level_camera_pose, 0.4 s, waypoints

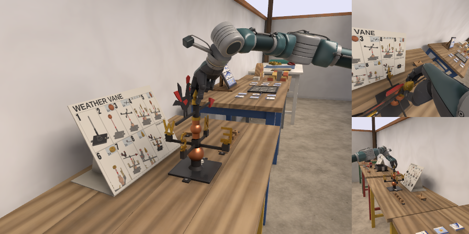R 64 172 796, -22 98 -2, -17 -2 98, 20, tips 14 29 124, 24 64 125, 6 64 125, -10 40 58, -21 40 52. Base. Camera 429, -1 28 96, 100 2 0
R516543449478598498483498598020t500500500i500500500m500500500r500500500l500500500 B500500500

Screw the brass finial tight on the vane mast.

R516543449478598497481498598006t501505499i500498500m500497500l500500499
